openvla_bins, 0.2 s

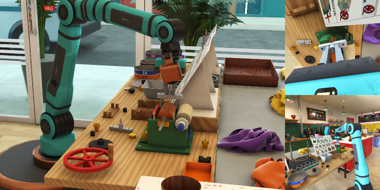R 103 -16 1593, 0 96 30, 98 6 -18, 17. Base. Camera 1414, 1 -96 -30

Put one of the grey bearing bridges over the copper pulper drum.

128 129 128 128 127 130 0 128 128 128
